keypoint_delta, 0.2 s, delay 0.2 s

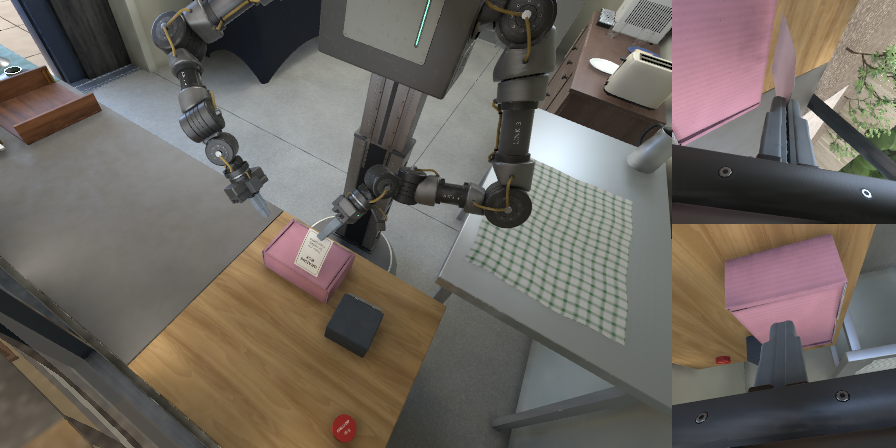R -120 743 599, 52 79 -33, 53 1 85, 0. L 46 707 506, -65 63 -42, -35 -74 -57, 0. Base. Camera 895, 9 79 61, 99 -11 0

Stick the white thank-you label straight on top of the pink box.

R500500500498500496503500504 L478506519502504502499497497 B500500500
